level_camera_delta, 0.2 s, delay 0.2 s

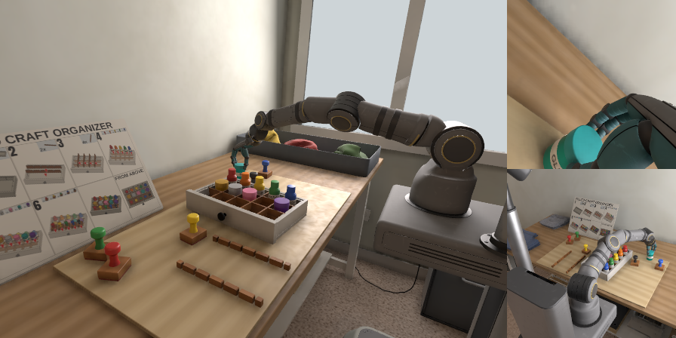R -38 356 1082, 0 100 0, -75 0 66, 37, tips 13 16 104, 17 66 105, 3 65 104. Base. Camera 421, 1 32 95, 100 -4 0

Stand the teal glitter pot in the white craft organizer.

R510443463500485500485t501518496i500485497m500494499
